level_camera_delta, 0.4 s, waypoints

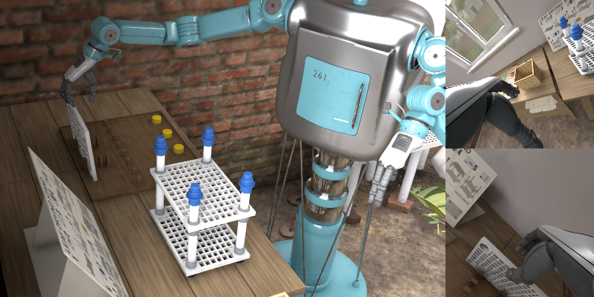R -371 784 1484, 8 100 4, -88 9 -47, 40, tips 15 19 124, 21 74 125, 4 74 125. L 430 727 1037, 0 100 0, 58 0 81, 96, tips 15 12 123, 21 -106 124, 4 -106 125. Base. Camera 1037, 4 53 85, 100 -7 0

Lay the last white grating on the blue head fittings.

R473539524501504499501t500499500m500500500 L500500500 B500500500
